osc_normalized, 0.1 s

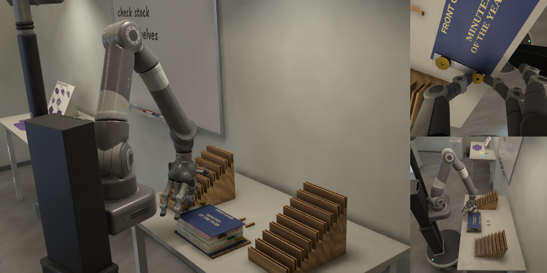R 385 26 115, -7 1 -100, -98 -18 7, 22, tips 0 -25 175, 30 95 176, 0 20 178, -30 95 176. Base. Camera -777 -1152 861, 71 64 -28, 66 -75 -6

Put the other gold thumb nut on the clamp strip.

[0.000, 0.002, 0.007, -0.012, -0.003, 0.043, 0.68, 0.000, -0.009, 0.001, 0.000, 0.000, 0.000, 0.000, 0.009, 0.002, 0.000, 0.000, 0.000, 0.000, 0.000, 0.000]
